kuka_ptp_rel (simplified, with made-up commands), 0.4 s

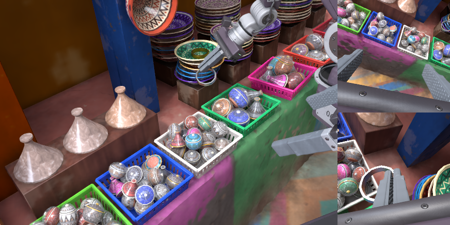R joints 80 37 125 104 39 -12, 286 -567 251, 67 -28 -69, 6 -90 43, 3. L joints 2 -5 128 57 55 87, 368 16 453, 27 -68 -68, -87 -48 14, 110. Torso joints 503. Camera 668 335 790, -21 -78 -59, -94 32 -10

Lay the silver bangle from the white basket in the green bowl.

R: PTP_REL {A1 1.53, A2 0.73, A3 -12.62, A4 -11.01, A5 -4.28, A6 29.57}
R: GRIP(0.0)
